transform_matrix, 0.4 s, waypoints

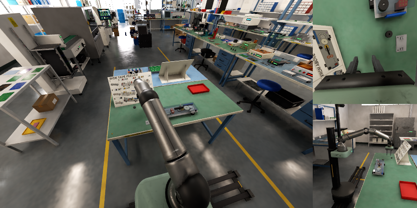R 730 90 893, 0 -13 -99, -100 5 0, 42. Base. Camera 13 132 1567, 70 -16 -70, -22 -98 0
matrix: -0.048 -0.999 -0.005 0.730 -0.991 0.048 -0.125 0.090 0.125 -0.002 -0.992 0.893; gripper: 0.042
base: 0.000 0.000 0.000

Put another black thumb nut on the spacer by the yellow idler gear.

matrix: 0.372 -0.926 0.063 0.750 -0.914 -0.377 -0.150 0.127 0.163 -0.001 -0.987 0.893
